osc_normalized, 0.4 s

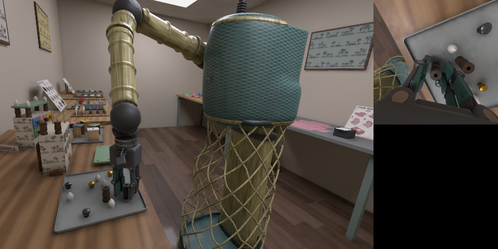R 625 241 36, 0 -1 -100, 80 -60 1, 34. Base. Camera 719 800 394, -45 -86 -25, -89 45 6

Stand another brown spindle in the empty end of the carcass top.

[0.000, 0.000, 0.000, 0.000, 0.000, 0.000, 1.00, 0.000, 0.000, 0.000]
